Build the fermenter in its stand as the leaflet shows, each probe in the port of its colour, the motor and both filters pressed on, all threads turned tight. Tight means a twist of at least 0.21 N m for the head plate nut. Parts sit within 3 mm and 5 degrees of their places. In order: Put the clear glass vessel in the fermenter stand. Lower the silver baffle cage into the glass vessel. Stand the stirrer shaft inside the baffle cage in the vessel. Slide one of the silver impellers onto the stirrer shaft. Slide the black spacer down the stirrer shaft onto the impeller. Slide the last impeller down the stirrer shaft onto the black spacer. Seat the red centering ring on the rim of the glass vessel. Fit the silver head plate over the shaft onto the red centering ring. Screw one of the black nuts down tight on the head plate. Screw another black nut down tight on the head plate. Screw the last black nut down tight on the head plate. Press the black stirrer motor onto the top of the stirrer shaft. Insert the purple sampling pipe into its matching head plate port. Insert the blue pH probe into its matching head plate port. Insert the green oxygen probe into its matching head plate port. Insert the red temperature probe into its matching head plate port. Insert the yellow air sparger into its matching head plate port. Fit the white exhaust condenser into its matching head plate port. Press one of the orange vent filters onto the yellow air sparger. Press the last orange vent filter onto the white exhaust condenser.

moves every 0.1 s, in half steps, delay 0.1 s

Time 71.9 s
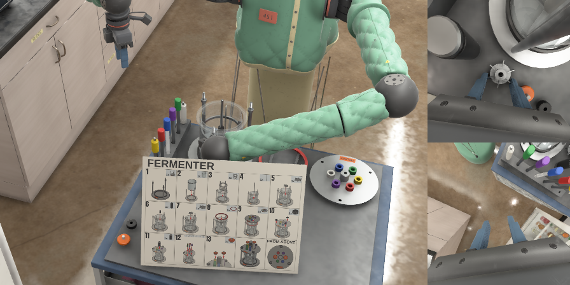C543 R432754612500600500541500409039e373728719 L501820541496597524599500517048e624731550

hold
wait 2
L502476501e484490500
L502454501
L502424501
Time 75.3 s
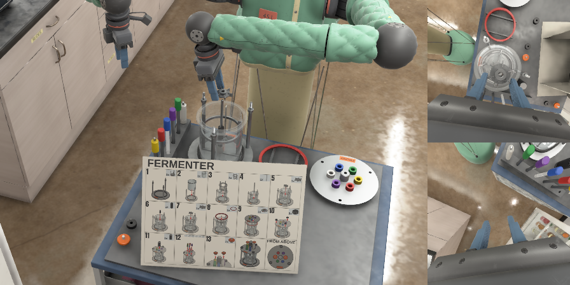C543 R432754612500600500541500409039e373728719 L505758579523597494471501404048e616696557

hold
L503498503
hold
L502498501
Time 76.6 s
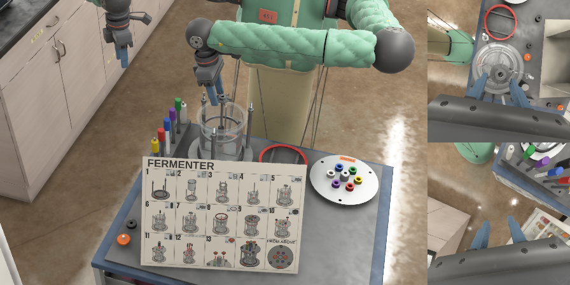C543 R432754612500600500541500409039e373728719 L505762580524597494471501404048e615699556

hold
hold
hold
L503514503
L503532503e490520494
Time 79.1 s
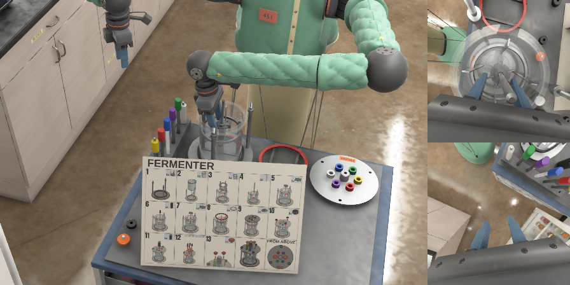C543 R432753612500600500541500409039e373728719 L505788580524597494471501404057e613712553

L503496503
L503482503
L502466501
L504438501
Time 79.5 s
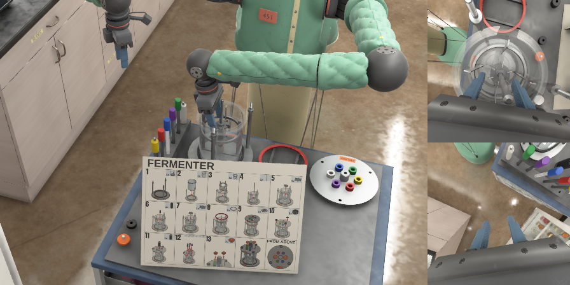C543 R432754612500600500541500409039e373728719 L505785580523597494471501404058e614710553

L504412501498500501500e500462508
L502396501e499448513
L503396503500500500497e499450513
L517406495501500502500e517462510
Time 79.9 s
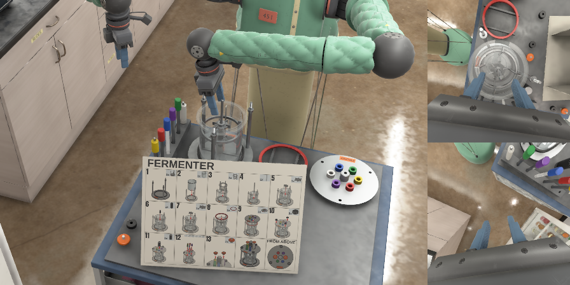C543 R432754612500600500541500409039e373728719 L505764580523597493471500404058e616699556

L535428485501500504492
L555478473502500508500
L569530464503500510495
L577560462503500510500e586552490
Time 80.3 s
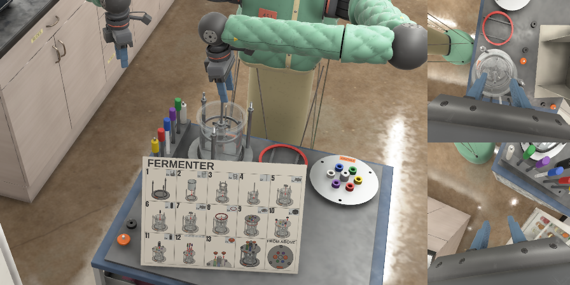C543 R432753612500600500541500409039e373728719 L516759574518598494470500404045e631699555

L577564462503500510496
L571566465503500510500
L564568469503500510496
L561578472503500510500e569562503
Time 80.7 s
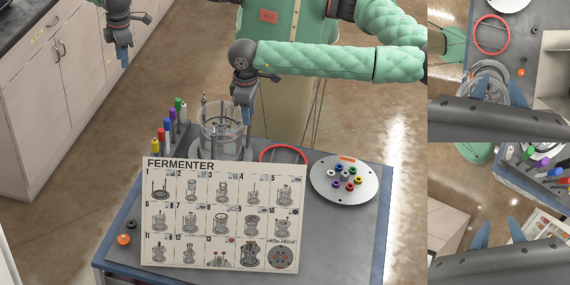C543 R432753612500600500541500409039e373728720 L531775565511599497471500404037e651711555

L557582473502500508497e561558505
L555582473502500508500e553560507
L555586473502500508497e558562510
L551582474502500506500e548556510
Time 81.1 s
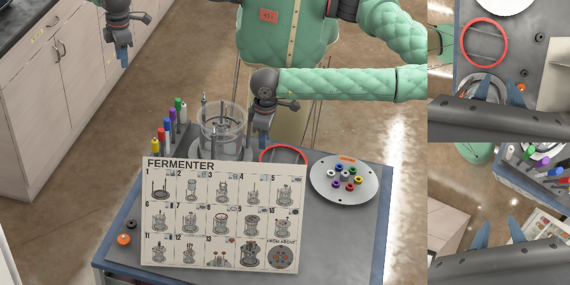C543 R432754612500600500541500409039e373728720 L541791560505600498471500404031e662720556

L548574477502500506500e544552511
L539558482502500506500e532540510
L531548486499500504497
L523532492499500502500
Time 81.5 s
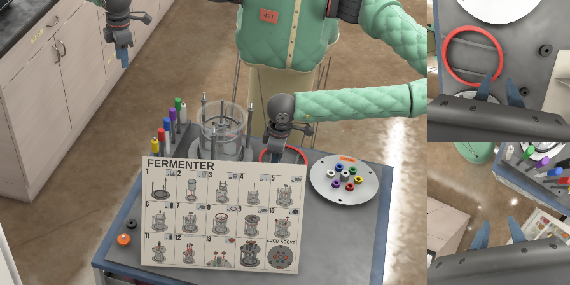C543 R432754612500600500541500409039e373728720 L550807554501600500471500404028e674730559

L515516496501500502500
L510510497
hold
L502498499
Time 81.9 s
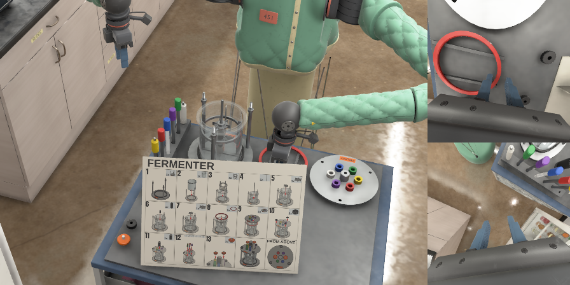C543 R432754612500600500541500409039e373729720 L553811553500600500470500404028e677734560

hold
hold
Re500490492 L503514503e492506494
L503528503e490516494
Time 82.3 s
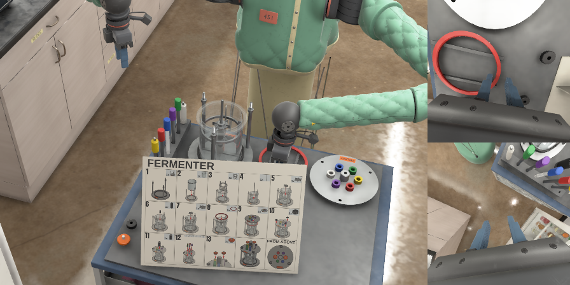C543 R432754612500600500541500409039e373729720 L553811553500600500470500404028e677734560

L503532503e488518495
L502530501
L501514502
hold
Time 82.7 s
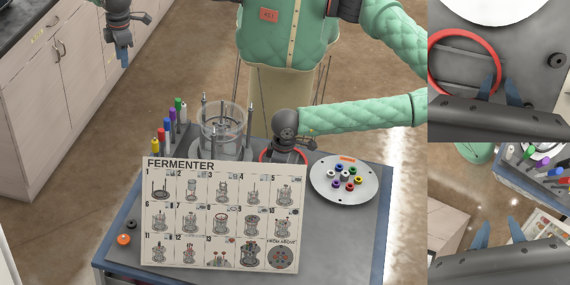C543 R432754612500600500541500409039e373727720 L553818553500600500470500404028e676736560

hold
L502496501501500502472
hold
hold
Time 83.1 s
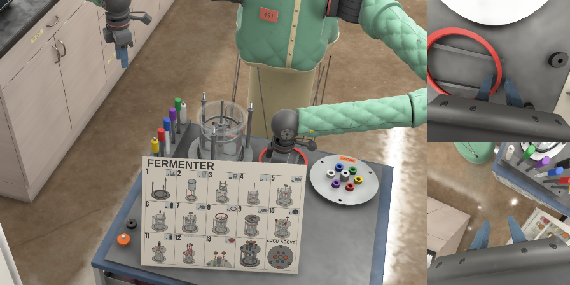C543 R432754612500600500541500409039e373727720 L553818553499600500470500404028e677737560

hold
hold
hold
hold
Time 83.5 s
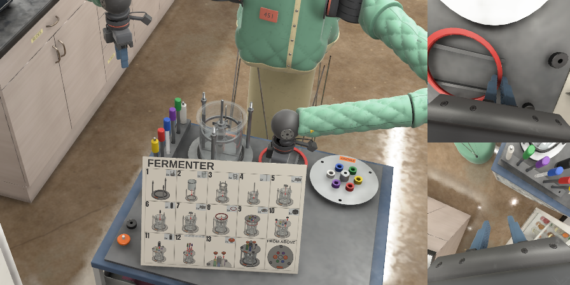C543 R432754612500600500541500409039e373727720 L553818553499600500470500404008e677737560

hold
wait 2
L502480501
L502458501
L501430502
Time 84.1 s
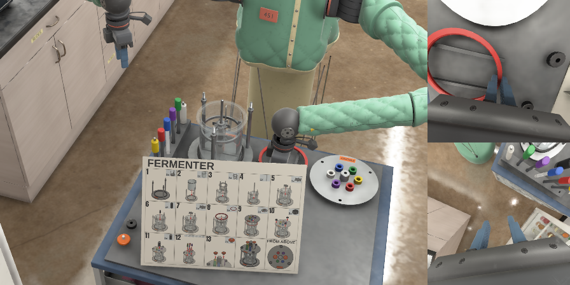C543 R432754612500600500541500409039e373727720 L553816553499600500470500404008e677736560

L495408503e493456498
L489396505500502500500e484450496
L481394505500504500500e478454493
L479394506e471456493
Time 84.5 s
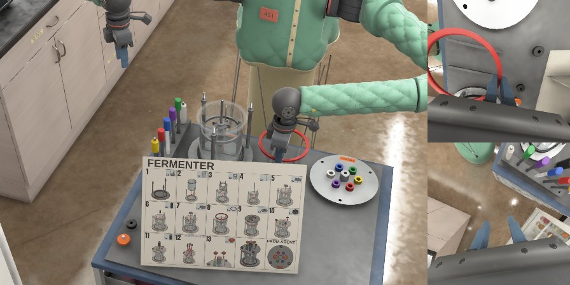C543 R432754612500600500541500409039e373727720 L551796554499600500469500405008e677727561

L477392506500504500500e469452493
L479396506500504500500e470450495
L475396507500504500500
L455412512500506500500
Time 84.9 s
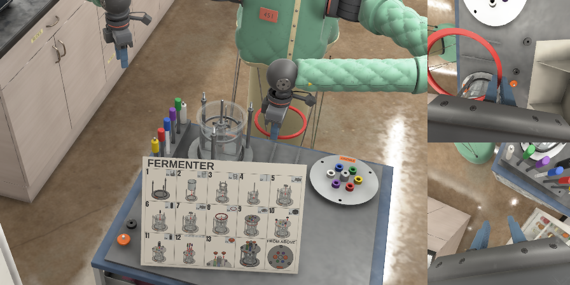C543 R432754612500600500541500409039e373727720 L545774555500600500467500406008e673715560

L435426513500510500500
L417448515500512500500e407476477
L407462516500512500500e399482477
L404474519500512500500e396486480
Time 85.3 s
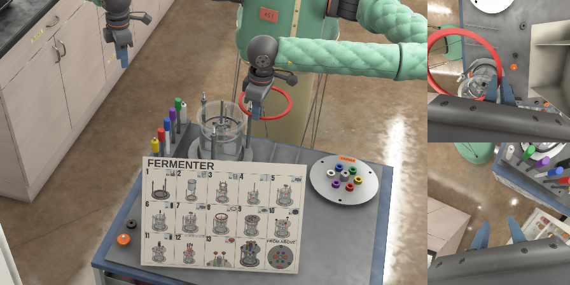C543 R432754612500600500541500409039e373727720 L529759558500600500460500409008e658707557

L402482519501514502500e394494482
L402492519501516502500e393502484
L406508520501514502500e396508488
L430536516499510502500e416528489
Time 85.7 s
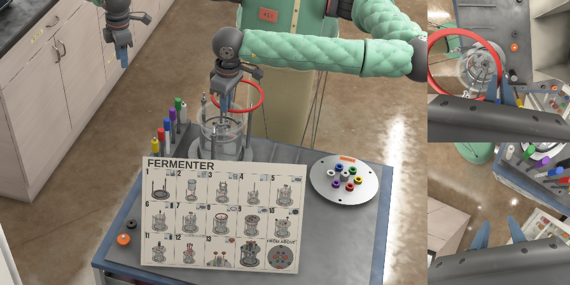C543 R432754612500600500541500409039e373727720 L507757562500600501450501413008e636704554

L461558508499506502500e448542489
L486560504e471540491
L501552502
L505534503
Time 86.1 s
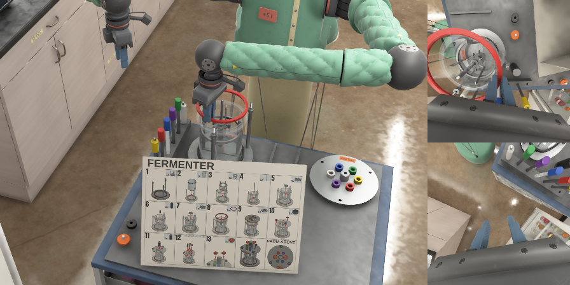C543 R432754612500600500541500409039e373727719 L498769563499600500447500415008e625709553

L505520503
L503508503
L501502502
hold
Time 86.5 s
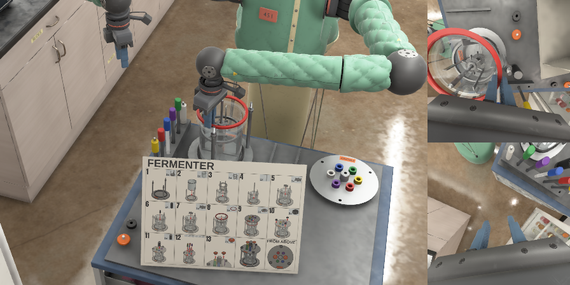C543 R432754612500600500541500409039e373727720 L498774563499600500447500415008e625713552

L504498501
hold
hold
hold
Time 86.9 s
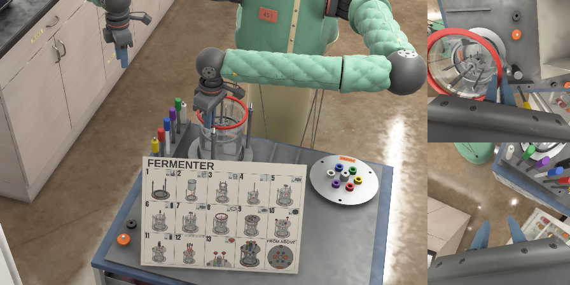C543 R432754612500600500541500409039e373727720 L499774563499600500447500415008e626713552

hold
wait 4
L502502501
L503506503499500498500
L503508503
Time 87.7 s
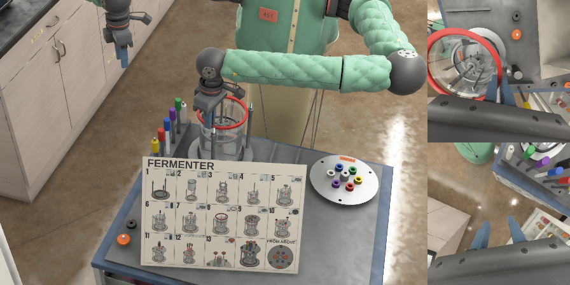C543 R432754612500600500541500409039e373727720 L499775563499600500447500415008e625713552

L501508504
L502508501
L502508501
L502506501
